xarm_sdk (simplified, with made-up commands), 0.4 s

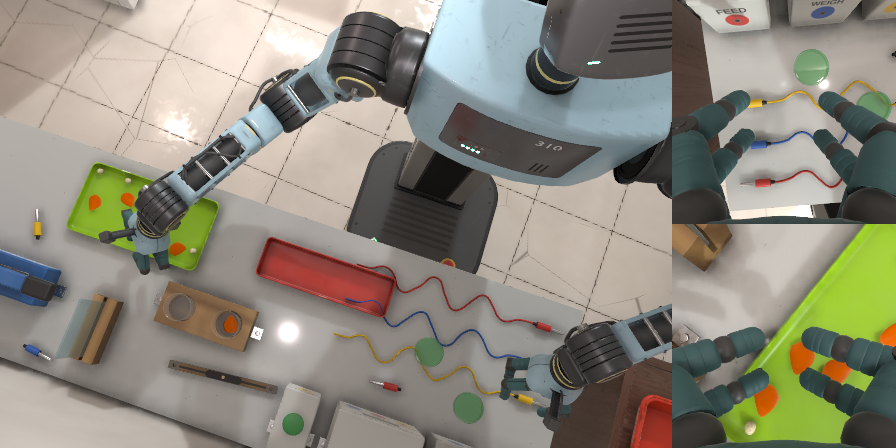R 412 -577 43, 31 -36 -88, -77 -64 -1, 23, tips 19 -20 109, 19 19 109, -19 20 109, -19 -20 109. L 439 199 146, 37 -4 -93, -9 -100 0, 53, tips 18 35 131, 19 -34 131, -19 -34 131, -19 35 131. Base. Camera 453 -163 1136, -19 -5 -98, -32 95 1
right.set_servo_cartesian([411.8, -577.3, 43.2, -179.7, -28.3, -50.5])
right.set_gripper_position(178)
right.move_thumb(18.6, -20.1, 109.4)
right.move_index(18.6, 19.5, 108.9)
right.move_middle(-18.6, 19.6, 109.1)
right.move_ring(-18.6, -19.5, 109.0)
left.set_servo_cartesian([439.2, 198.5, 146.2, 179.8, -22.0, -5.3])
left.set_gripper_position(404)
left.move_thumb(18.4, 34.8, 130.6)
left.move_index(18.6, -34.5, 131.1)
left.move_middle(-18.6, -34.3, 131.0)
left.move_ring(-18.6, 34.5, 130.9)
base.move(0.0, 0.0, 0.0)

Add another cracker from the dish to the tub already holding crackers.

right.set_servo_cartesian([409.1, -606.3, 43.3, -179.7, -28.7, -56.7])
right.set_gripper_position(187)
right.move_thumb(18.6, -20.4, 109.3)
right.move_index(18.6, 20.1, 108.8)
right.move_middle(-18.6, 20.3, 109.0)
right.move_ring(-18.6, -20.2, 108.9)
left.set_servo_cartesian([439.2, 198.5, 146.2, 179.7, -22.0, -5.2])
left.set_gripper_position(407)
left.move_thumb(18.4, 35.3, 130.7)
left.move_index(18.6, -35.4, 131.1)
left.move_middle(-18.6, -34.1, 131.0)
left.move_ring(-18.6, 35.3, 130.9)
